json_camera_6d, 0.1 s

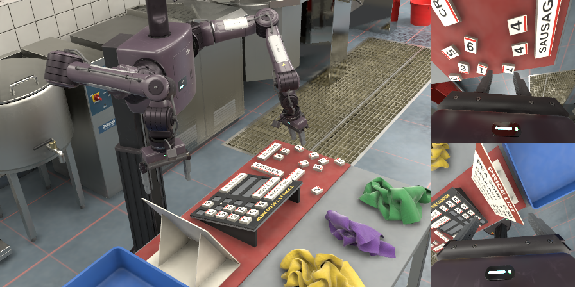R -134 109 1400, 5 85 53, -89 28 -35, 110. L 334 -16 2011, 29 74 61, -54 -40 74, 46. Base. Camera 1145, -6 -85 -53
{"right": {"position": [-0.134, 0.109, 1.400], "rotation": [0.446, 0.456, -0.770, -0.893, 0.278, -0.352], "gripper": 0.110}, "left": {"position": [0.334, -0.016, 2.011], "rotation": [-0.790, 0.542, -0.287, -0.542, -0.398, 0.740], "gripper": 0.046}, "base": [0.000, 0.000, 0.000]}

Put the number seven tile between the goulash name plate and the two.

{"right": {"position": [-0.135, 0.110, 1.400], "rotation": [0.446, 0.456, -0.771, -0.893, 0.279, -0.352], "gripper": 0.110}, "left": {"position": [0.343, -0.013, 2.036], "rotation": [-0.796, 0.546, -0.260, -0.529, -0.420, 0.737], "gripper": 0.046}, "base": [0.000, 0.000, 0.000]}
